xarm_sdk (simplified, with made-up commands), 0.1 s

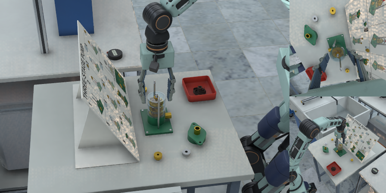R 525 201 112, 0 0 -100, 97 22 0, 72. Base. Camera 466 1402 1059, 6 -78 -62, -100 -8 0
arm.set_servo_cartesian([525.4, 201.0, 112.2, -179.9, 0.2, 102.9])
arm.set_gripper_position(442)
base.move(0.0, 0.0, 0.0)

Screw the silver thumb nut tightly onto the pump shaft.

arm.set_servo_cartesian([521.1, 206.2, 130.2, -179.9, 0.2, 103.9])
arm.set_gripper_position(411)
base.move(0.1, 0.1, 0.0)
